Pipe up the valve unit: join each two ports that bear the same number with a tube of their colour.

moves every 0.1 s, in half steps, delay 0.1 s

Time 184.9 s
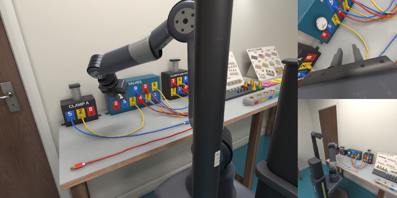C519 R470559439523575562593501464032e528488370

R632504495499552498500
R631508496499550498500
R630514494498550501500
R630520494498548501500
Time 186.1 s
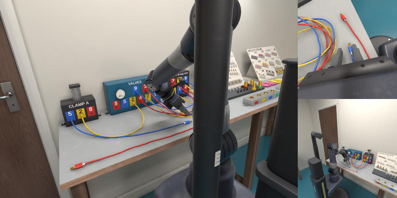C519 R541583435560577521533500406032e542486366

hold
R500500500
hold
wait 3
R501502502
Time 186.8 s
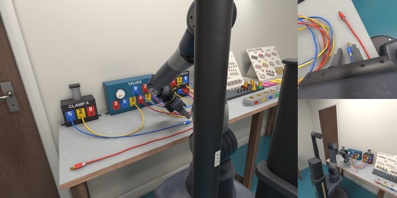C519 R541585435560577522534500406032e541486368

hold
R500500500
hold
hold
R502510499500502500500
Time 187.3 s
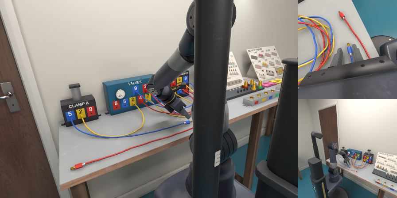C519 R541586435560577522534500406032e541486369

R501522497
R503530496498504501500
R503530496
R501524497
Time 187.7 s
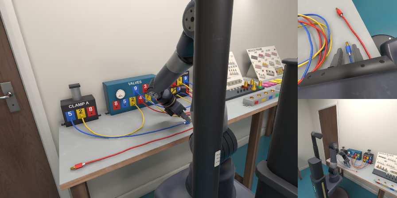C519 R542591435561577520531500405032e538486373

R499518498
R500510500
hold
hold
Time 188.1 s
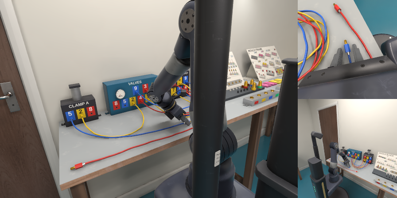C519 R541594435561577520531500405032e537487375

hold
R500498500500500500468
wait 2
R503500501
hold
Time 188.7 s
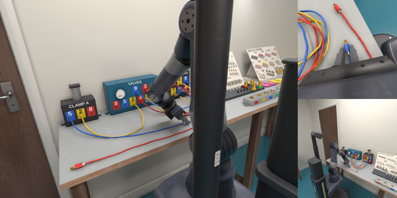C519 R541594435561577520531500405015e537487375

hold
R498488501500498500500
R497464502500496500500
R486436508500484500500
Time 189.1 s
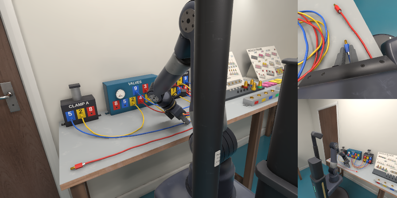C519 R541593435561577520532500405015e537487374

R469412515502468499500
R451404523502454499500
R434410530500444500500
R418426534500438500500
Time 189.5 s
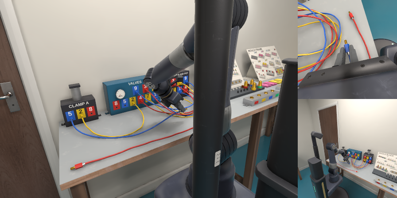C519 R535575438555577534552500415015e546486361

R410444536500436500500
R409460537500436500500
R405474539501436502500
R404486537501436502500
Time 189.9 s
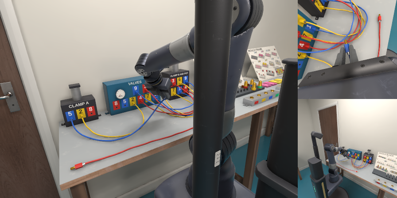C519 R516562445534577554585499448015e550486357

R404496537501436502500
R402506541501434502500
R399518545501434502500
R399532549501438502500
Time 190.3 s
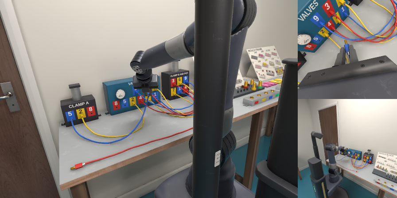C519 R494561454504577564600500495015e547486360

R402548554501442502500
R414564555499452503500
R430576555498464501500
R448576547500480500500
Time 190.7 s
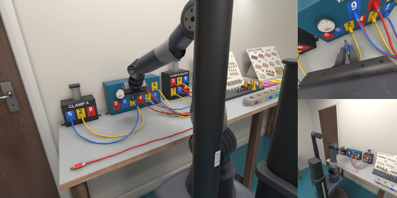C519 R473570465476576560593500537015e536487373

R469564535501492502500
R488544520
R499520507
hold
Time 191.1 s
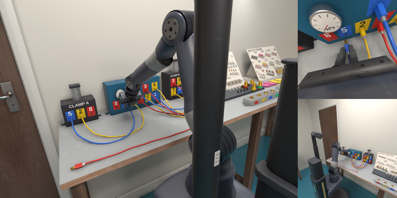C519 R465584474470576557589500546015e526491386

R502500499
hold
R502500503
R501500511497500499500
R502500515
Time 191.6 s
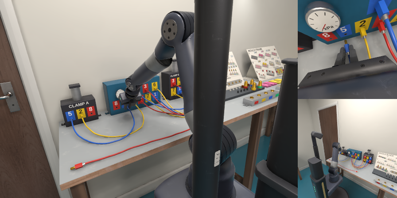C519 R465584474470576558589500546015e526491386

R500500516
R499498514
R498498513
R497498511
